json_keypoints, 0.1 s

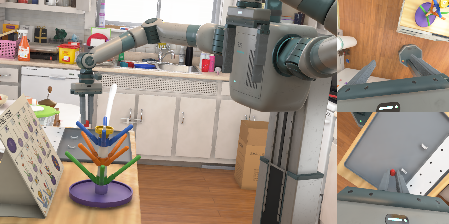R 509 -599 966, -2 13 -99, 98 18 0, 20. L 403 378 1344, 0 0 -100, 0 -100 0, 128. Camera 1136 1488 1519, -43 -88 -22, -90 42 9
{"right": {"points": [511.8, -615.1, 1084.6, 489.4, -602.9, 965.6, 529.1, -595.6, 965.7]}, "left": {"points": [402.8, 377.8, 1463.7, 402.6, 304.1, 1343.5, 402.4, 452.1, 1343.8]}}

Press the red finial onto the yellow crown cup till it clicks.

{"right": {"points": [526.4, -553.4, 1119.3, 513.3, -538.7, 1000.5, 532.8, -534.5, 1000.5]}, "left": {"points": [402.6, 378.5, 1463.5, 402.6, 304.6, 1343.4, 402.4, 452.6, 1343.5]}}
